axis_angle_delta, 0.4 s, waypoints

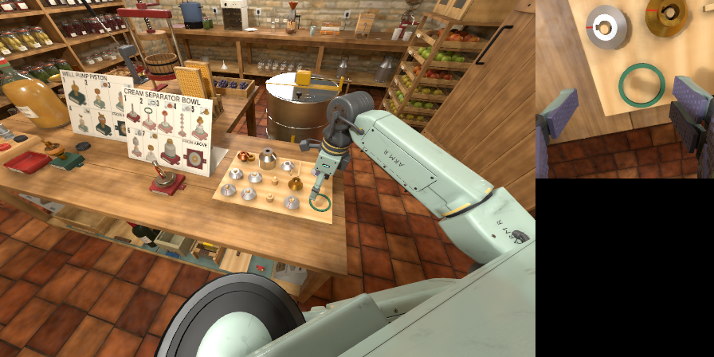R 501 -310 129, 4 5 -100, 65 -76 -1, 90. Base. Head -22 48. Camera 229 -30 557, 62 -25 -74, -38 -93 0

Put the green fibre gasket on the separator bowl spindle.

position: 0.2 -3.6 -3.5; rotation: -0.72 0.63 -0.28 3.5
base: 0.0 0.0 0.0
head: 0.1 0.0
